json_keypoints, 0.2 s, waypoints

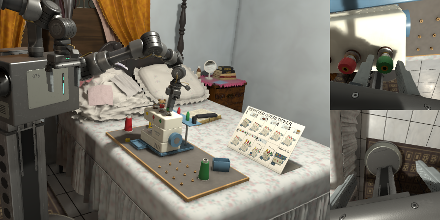R 371 -110 1222, 0 0 -100, 0 -100 0, 110. L 393 612 979, -12 -14 -98, 75 -67 0, 41. Base. Camera 1323 -886 1529, -51 80 -30, 83 56 7
{"right": {"points": [371.5, -109.6, 1342.4, 371.4, -44.6, 1222.3, 371.4, -174.6, 1222.4]}, "left": {"points": [407.3, 627.9, 1096.7, 415.4, 591.4, 978.7, 370.1, 631.8, 978.7]}, "base": [0.0, 0.0, 0.000]}

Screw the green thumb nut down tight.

{"right": {"points": [371.2, -109.9, 1342.5, 371.3, -44.9, 1222.5, 371.2, -174.9, 1222.5]}, "left": {"points": [403.8, 626.7, 1098.0, 415.7, 593.0, 979.5, 367.1, 629.3, 979.8]}, "base": [0.1, 0.0, 0.000]}
